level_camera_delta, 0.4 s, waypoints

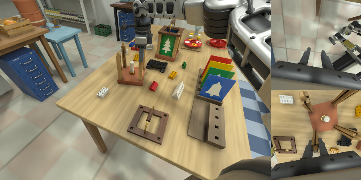R 29 307 531, 0 100 0, 14 0 99, 20. L -443 260 108, 0 100 1, 86 0 -51, 36. Base. Head -20 45. Camera 1262, 0 71 71, 100 0 0

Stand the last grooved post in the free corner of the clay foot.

R500517500500500500490 L500500500 B500500500
